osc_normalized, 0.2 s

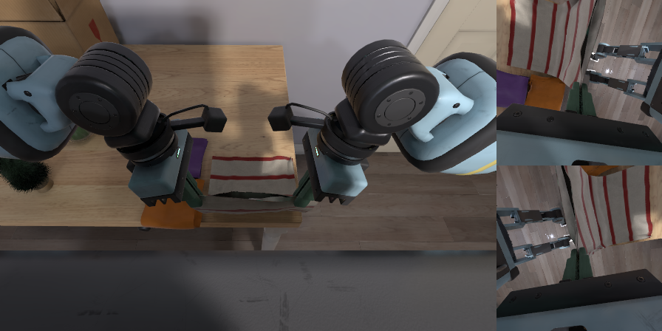R 329 -88 968, -15 24 -96, 99 0 -15, 3. L 329 88 967, -14 -25 -96, -99 0 14, 3. Base. Head 0 58. Camera 164 0 1335, 53 0 -85, 0 -100 0

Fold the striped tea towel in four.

[-0.134, 0.001, -0.062, 0.000, 0.103, -0.001, 1.00, -0.135, -0.006, -0.061, 0.000, 0.105, 0.000, 0.99, 0.000, 0.000, 0.000, 0.000, 0.000]
